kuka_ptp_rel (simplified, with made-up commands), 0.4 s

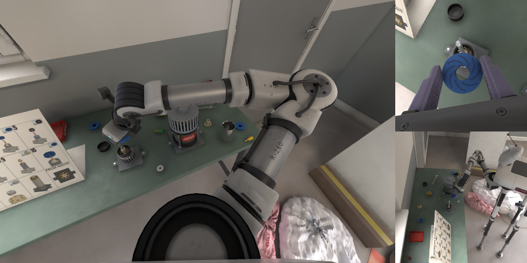R joints 47 106 -75 141 -90 58 38, 556 250 208, 26 52 -81, 90 -44 0, 51. Torso joints 610. Base. Camera 246 -1 596, 63 -1 -77, -2 -100 0

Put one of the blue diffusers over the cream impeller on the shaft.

PTP_REL {A1 -2.76, A2 0.51, A3 -1.35, A4 -1.90, A5 -1.03, A6 -0.24, A7 0.93}
GRIP(40.8)
